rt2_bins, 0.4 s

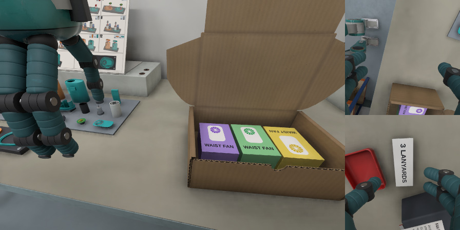R 363 -667 101, 0 0 -100, 97 -26 0, 60, tips 0 -39 145, 12 38 146, -12 38 146. L 363 121 150, 1 0 -100, 100 6 1, 102, tips 0 60 145, 12 -58 147, -12 -59 147. Base. Head 0 33. Camera 197 0 253, 84 0 -55, 0 -100 0

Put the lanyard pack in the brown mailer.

0 131 131 107 128 128 126 159 128 136 128 128 122 128 128 122 128 128 128 128 128 128 128 49 128 128 128 128 128 128 128 128 128 128 128 128 128 128
